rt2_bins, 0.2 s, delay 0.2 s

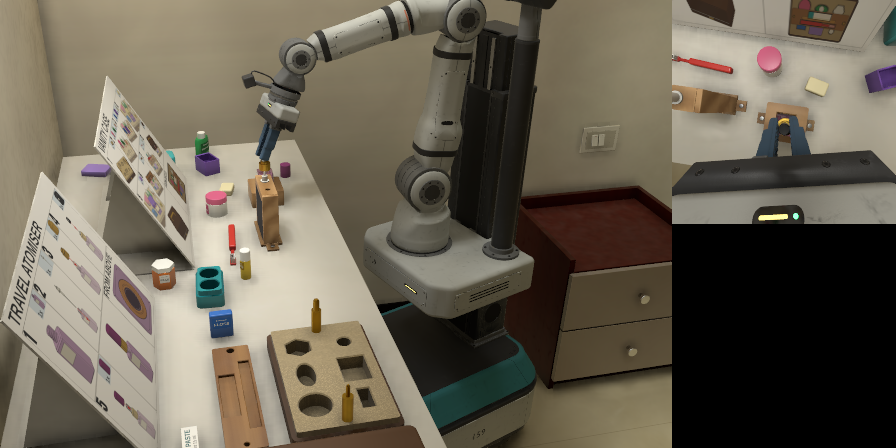R 439 -100 114, 38 -5 -92, -12 -99 0, 14. Camera 1155 1300 763, -48 -74 -47, -84 54 1

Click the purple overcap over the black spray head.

0 128 128 128 128 128 128 158
